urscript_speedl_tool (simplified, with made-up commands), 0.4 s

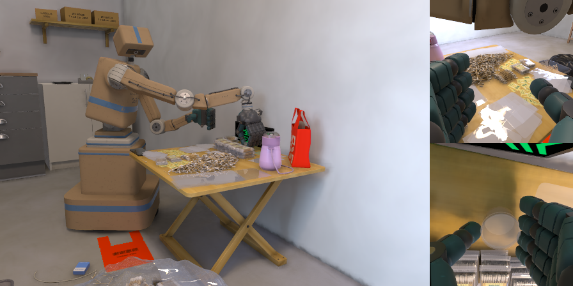R 193 345 1750, 9 100 1, 65 -6 -76, 54, tips 0 -43 180, 43 36 184, 14 36 184, -14 36 184, -43 36 184. L -84 242 1834, -7 10 -99, -100 0 7, 87, tips 0 58 181, 43 -55 184, 14 -55 184, -14 -55 184, -43 -55 184. Camera 883, 0 20 98, 100 -1 0

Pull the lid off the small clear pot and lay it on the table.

right: speedl(in_tool([-0.012, 0.003, -0.090, 0.00, 0.19, 0.07]), a=5)
right: rq_move(191)
right: set_thumb([0.000, 0.000, 0.000])
right: set_index([0.000, 0.000, 0.000])
right: set_middle([0.000, 0.000, 0.000])
right: set_ring([0.000, 0.000, 0.000])
right: set_little([0.000, 0.000, 0.000])
left: speedl(in_tool([0.000, 0.000, 0.000, 0.00, 0.00, 0.00]), a=5)
left: rq_move(111)
left: set_thumb([0.000, 0.000, 0.000])
left: set_index([0.000, 0.000, 0.000])
left: set_middle([0.000, 0.000, 0.000])
left: set_ring([0.000, 0.000, 0.000])
left: set_little([0.000, 0.000, 0.000])
